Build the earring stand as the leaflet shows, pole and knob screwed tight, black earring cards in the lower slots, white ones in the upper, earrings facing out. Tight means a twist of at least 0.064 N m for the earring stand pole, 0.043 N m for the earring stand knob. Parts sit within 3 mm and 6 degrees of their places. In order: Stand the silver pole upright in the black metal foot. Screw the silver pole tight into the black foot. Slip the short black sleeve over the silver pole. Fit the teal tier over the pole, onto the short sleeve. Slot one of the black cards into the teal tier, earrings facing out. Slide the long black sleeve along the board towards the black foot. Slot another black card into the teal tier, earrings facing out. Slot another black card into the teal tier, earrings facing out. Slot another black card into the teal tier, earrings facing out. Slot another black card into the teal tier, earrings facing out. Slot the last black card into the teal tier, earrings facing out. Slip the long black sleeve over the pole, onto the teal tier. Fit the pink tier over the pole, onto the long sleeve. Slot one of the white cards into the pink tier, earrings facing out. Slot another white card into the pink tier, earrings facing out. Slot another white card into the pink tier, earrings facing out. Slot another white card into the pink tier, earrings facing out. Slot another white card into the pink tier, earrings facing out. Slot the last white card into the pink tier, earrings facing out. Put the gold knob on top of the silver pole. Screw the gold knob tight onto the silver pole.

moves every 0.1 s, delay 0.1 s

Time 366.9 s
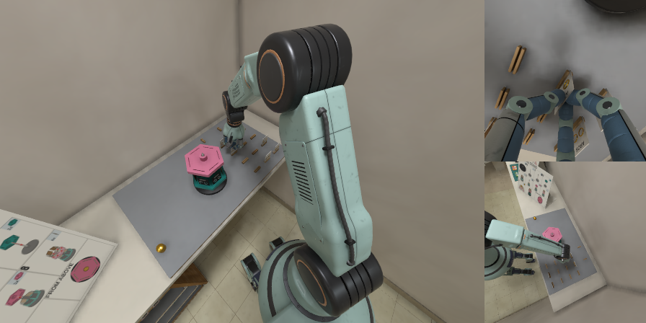C554 R491647377494600505425493566000t500492646i506505646m494505646e523531311

R494477497500507501500
R488469494499514501500
R477461489497525501500
R468456484496536501500
R465454483496541501500
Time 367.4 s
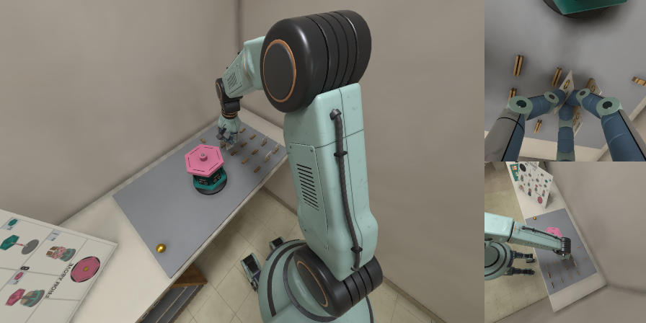C554 R483631373494600504448493585000t500492646i506505646m494505646e522525302

R465454483496544501500
R466455481496546501500
R468457477496545501500
R470463471496546501500
R474471465496546501500
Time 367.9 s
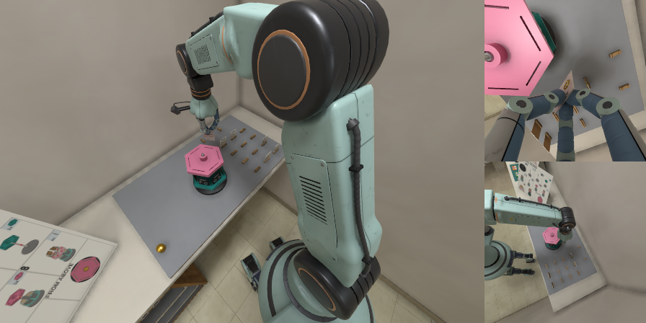C554 R465606361496600502529499596000t500492646i506505646m494505646e520521293

R479483459496546500500i494494496m506494496
R482492455496546500500
R486501458496541500500
R490507464497533500500
R494510478498520500500
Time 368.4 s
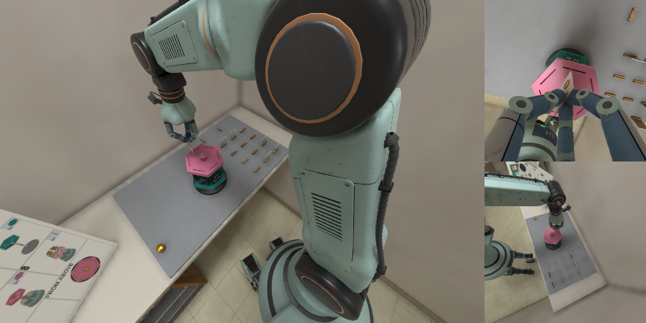C554 R455601339497600499589503545000t500491647i506505646m494504646e521517284

R498510490499509500500
R500508498499503500500
R500504500
hold
hold
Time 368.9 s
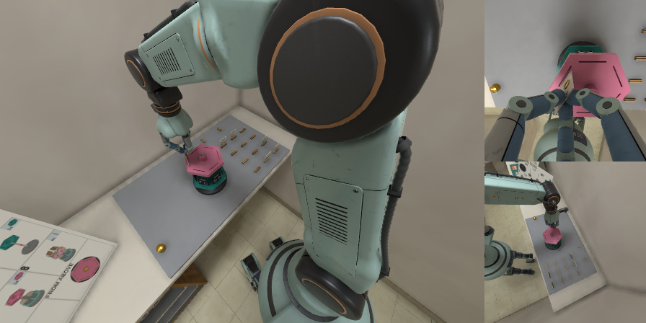C554 R454605335497600498595503532000t500491647i506505646m494504646e521517284

R500504500500499500500
R499508501501498500500
R499509501
R500507500
hold
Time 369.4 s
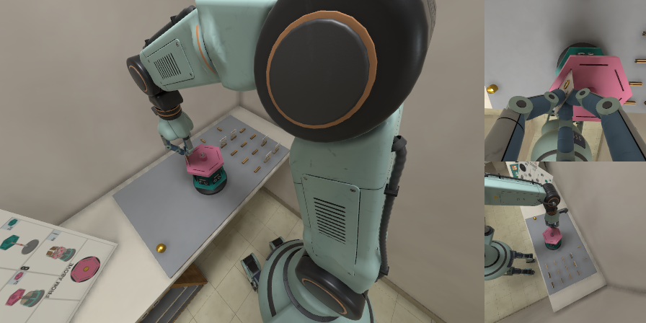C554 R454608335497600499594503534000t500491647i506505646m494504646e520517284

R500501500
hold
hold
R500499500500501501500
hold
hold
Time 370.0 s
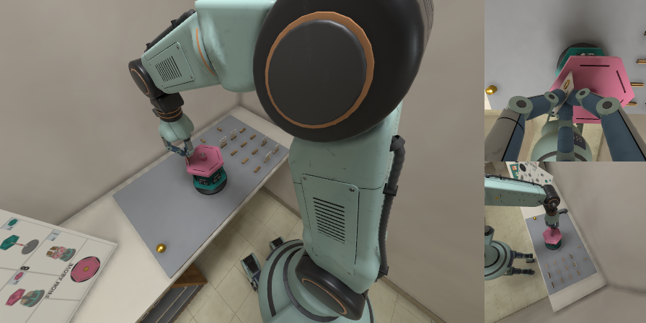C554 R454608335497600499594504533000t500491647i506505646m494504646e521517284

hold
R500502500
R500504500
R500506499
R499507499
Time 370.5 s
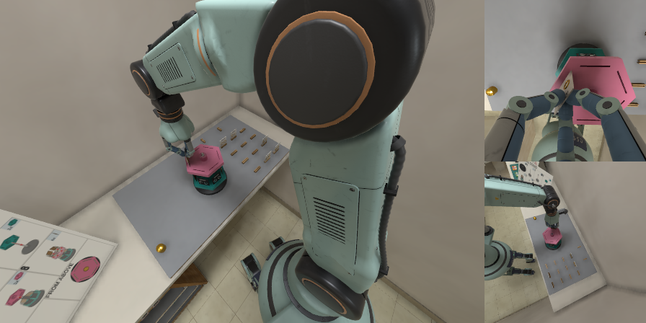C554 R454610335496600499594504533000t500491647i506505646m494504646e520517285

R499506500
R500504500
hold
hold
R500500500
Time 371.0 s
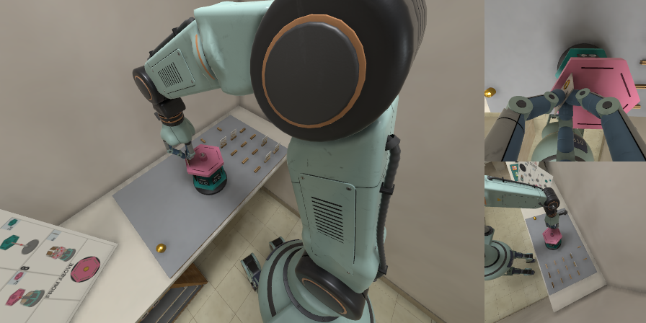C554 R454611335497600499594504533000t500491647i506504646m494504646e520518285

hold
Rt500506497i496495497m504495497
Rt500502499i499498499m501498499
R500499500t500499500i501501500m499501500
Rt500497500i503502500m497502500
R500498500t500495500i504503500m495503500
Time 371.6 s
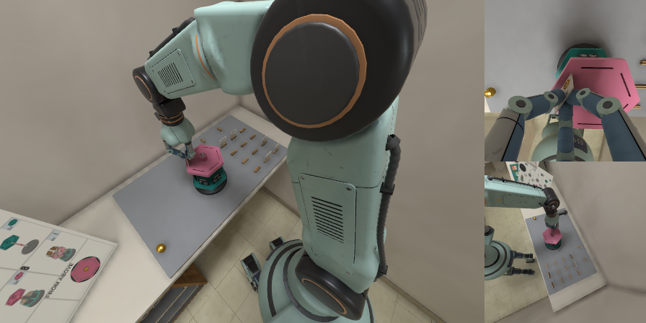C554 R454611335496600499594504533003t500490647i507505646m493505646e520518285

R500492501t500485499i516508500m484508500
R501485503500498500500t500485499i514507500
R508483511501489500500m489505500
R515487523502478500500t500496500
R517499535502468500500
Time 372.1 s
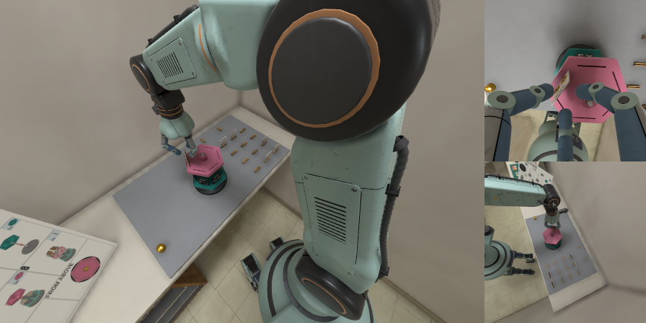C554 R456605339496600500590503544035t500474646i521513646m478513646e522517285

R515510544503461500500
R509521548503457500500
R505527548504456500500
R507528544504456500500
R512526538504456499500
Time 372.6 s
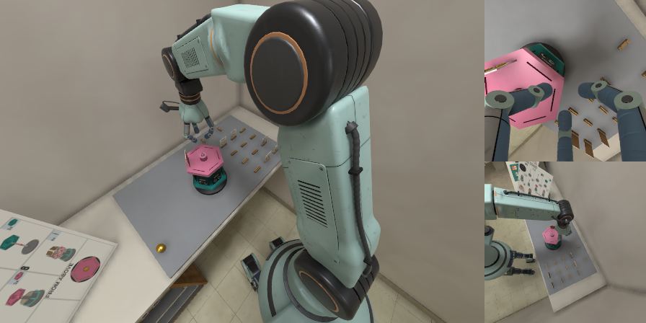C554 R462614362495600501535501594036t500474646i523513646m477513646e517525299

R518525534505456499500
R522526531505456499500
R523528530504457499500
R522531531504458499500
R518533528504463499500
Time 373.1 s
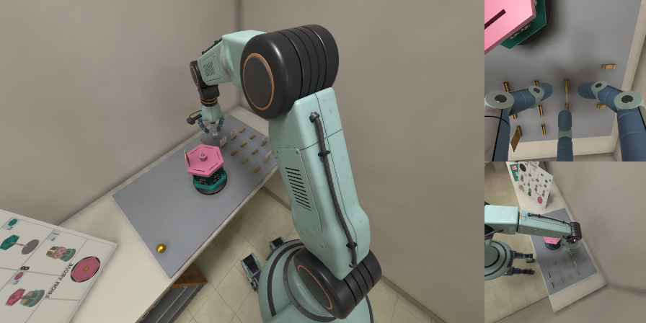C554 R472629381495600503455495589036t500474646i523513646m477513646e517534311

R514532522503471499500
R508524513503483499500
R503517505502492499500
R501508501
R500502500
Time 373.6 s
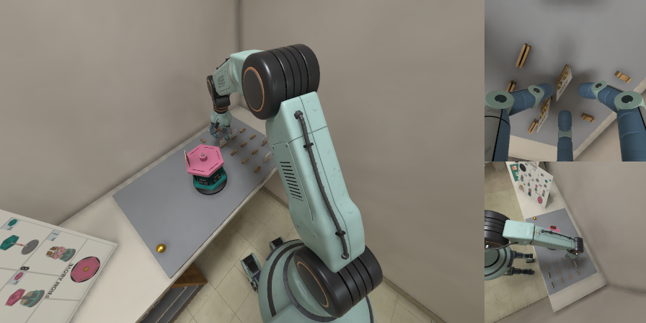C554 R478642389494600505425493566036t500474646i523513646m477513646e516540317

hold
hold
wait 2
R499506500t500504500i497498500m504498500
R499513501
R499514501t500504500
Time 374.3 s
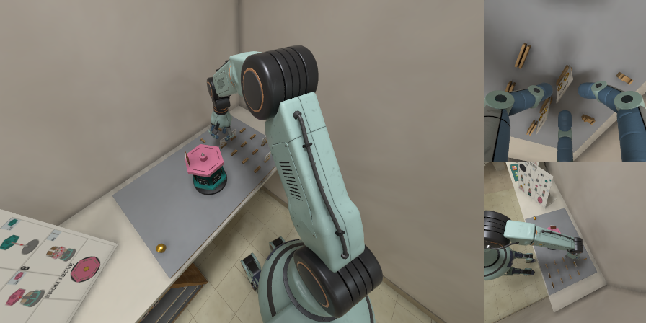C554 R477644389494600505425492566033t500476646i522513646m479512646e516541318

R499511500t500504500i497498500m504498500
R500506500t500504500i497498500m504498500
Rt500504500i497498500m504498500
R500500500t500504500i496498500m504498500
Rt500504500m504498500
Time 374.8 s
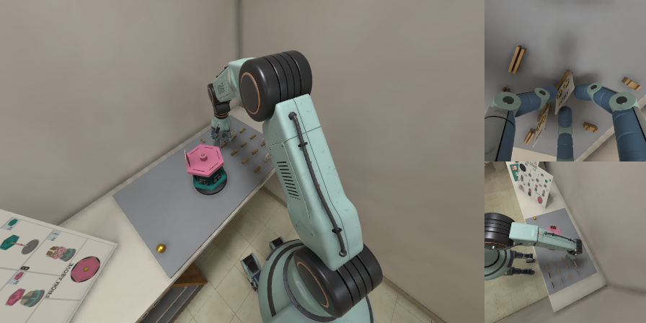C554 R477648389494600505425492566022t500482646i517510646m484509646e515542319

Rt500504500i496498500m504498500
Rt500504500i496498500m504498500
Rt500504500i496498500m504498500
Rt500504500i496498500m504497500
Rt500504500i496498500m504497500
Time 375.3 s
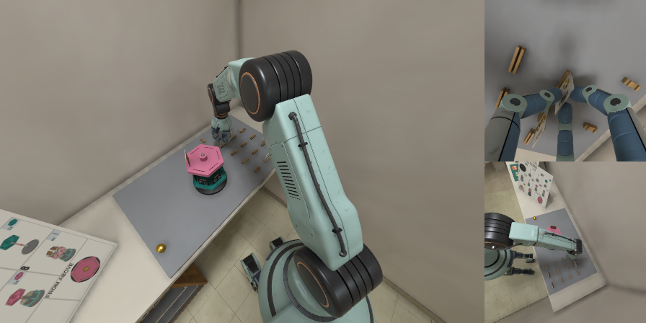C554 R477648389494600505425492566010t500488646i512507646m489506647e515542319

Rt500504500i496498500m504497500
Rt500499500i496497500m505497500
R500499500t500499500i496497500m505497499
R500494500i496497500
R500487499t500501499i499499499
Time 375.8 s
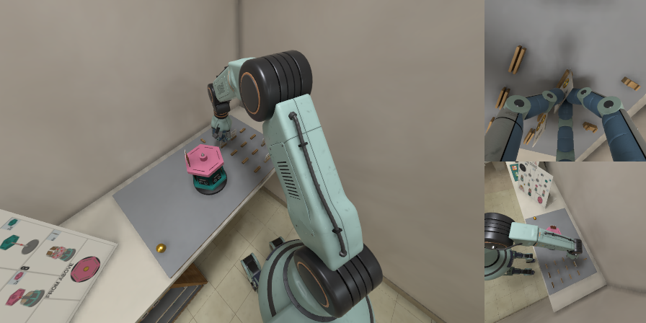C554 R477647389494600505425492566003t500488647i508504647m494504648e515542319

R499475495500502500500t500505498i495497497m506496496
R498464489499505500500t500508496i492495494m510494494
R496455479498510500500
R495449471497515500500i492496495
R494450465497518500500
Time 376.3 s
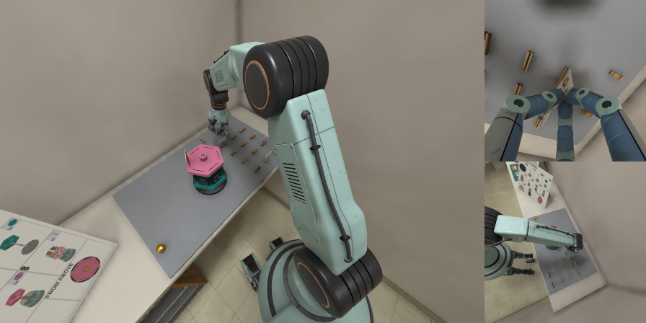C554 R476629382495600504433493574000t500490646i507503646m495503647e519531308

R492451461497520500500
R492455457496521499500
R492460454496522499500
R493465449496523499500
R493470445496524499500
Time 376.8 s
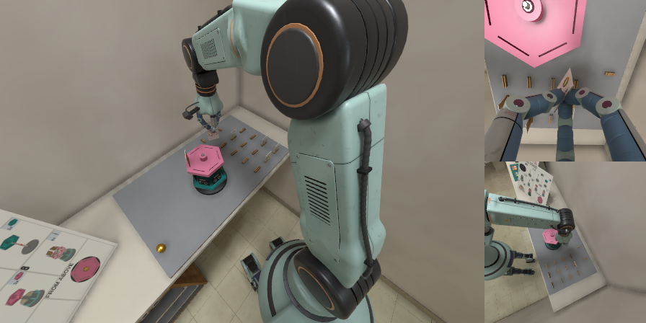C554 R472604360497600502467497594000t500490646i507503646m495503647e525518289

R490481443496525498500
R486492442496526498500
R483506451497524498500
R483515462497520499500
R488517478498512499500
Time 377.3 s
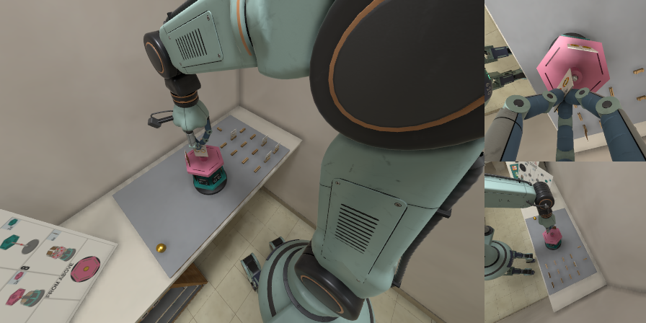C554 R466600331500600498512502599000t500490646i507503646m495503647e529513278

R495513492498504500500
R499509499
R500505500
R500502500500500500500
R500500500
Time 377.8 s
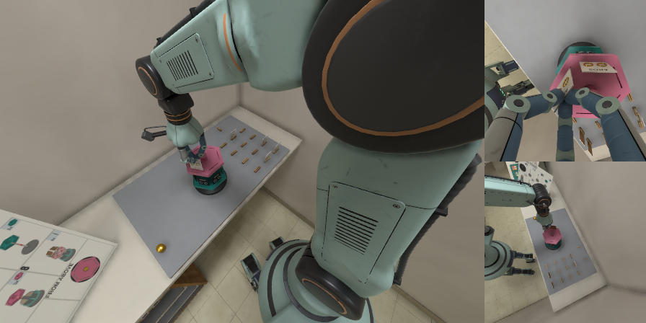C554 R464605327500600496519504598000t500490646i507503646m495503647e528513278

hold
hold
R501503500502500501500
R502506501503499502500
R502505500502499501500
R501504500
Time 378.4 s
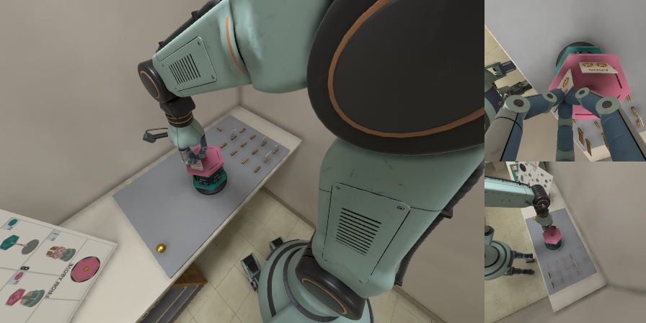C554 R464606327498600499518501598000t500490646i507503646m495503647e529513278

R500503500
hold
hold
hold
R500502500
R500504500
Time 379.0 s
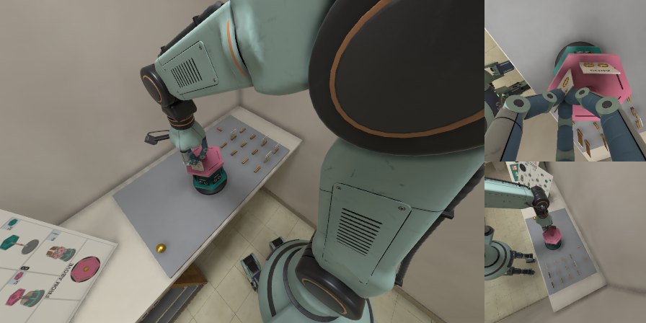C554 R464608327498600499518501598000t500490646i507503646m495503647e529513278

R500506500
R500507499
R500506499
R500504500
hold
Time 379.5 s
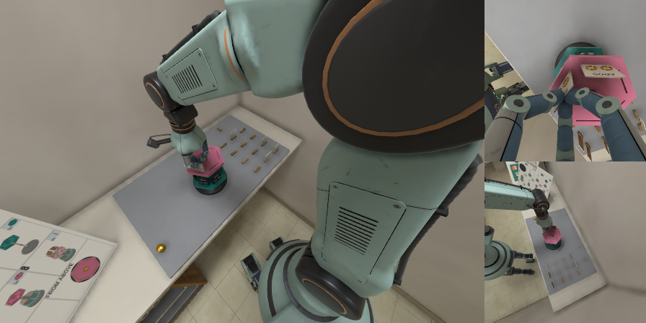C554 R464611327499600499518501598000t500490646i507503646m495503647e528513278

hold
hold
hold
hold
Rt500503498i496498497m505497497
R500499500t500501500i499500500m501500500
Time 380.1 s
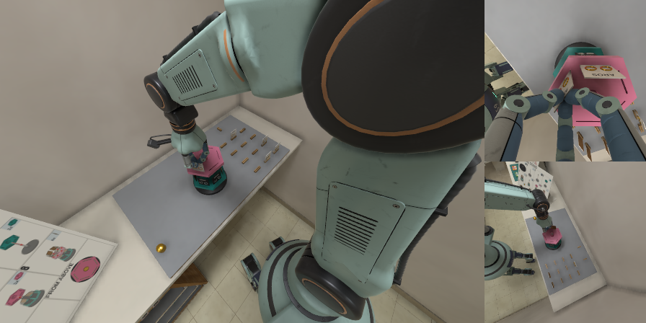C554 R464611327498600499518501598000t500490646i507504646m495503647e528513278

Rt500498500i502501500m498501500
Rt500496500i503502500m496502500
Rt500491500i508504500m489506500
Rt500483500i514508500m484509500
Rt500488500
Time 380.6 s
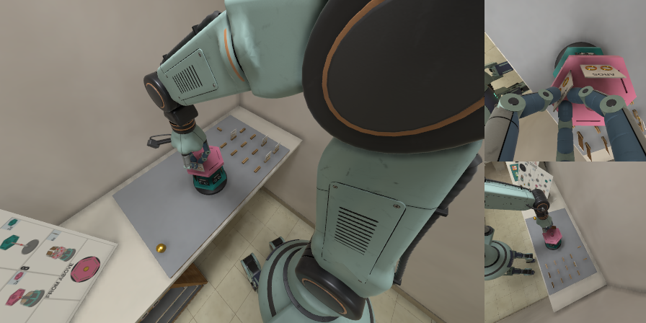C554 R464611327498600499518501598018t500480647i514507646m486508647e528513278

Rt500494500
hold
hold
hold
hold
R500496500
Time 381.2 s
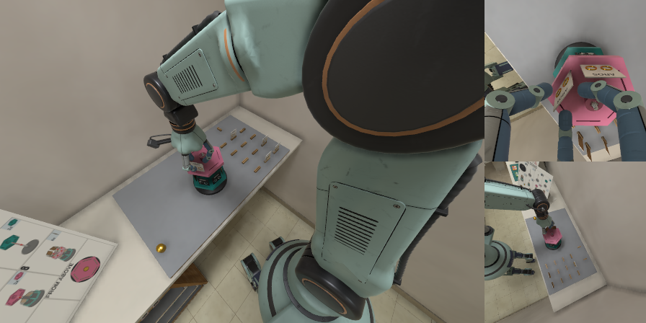C554 R464611327498600499518501598036t500474647i523513646m477513647e528513278

R500487501
R503483509501497500500
R507488524502492499500
R511497538503486498500
R515507549504482497500
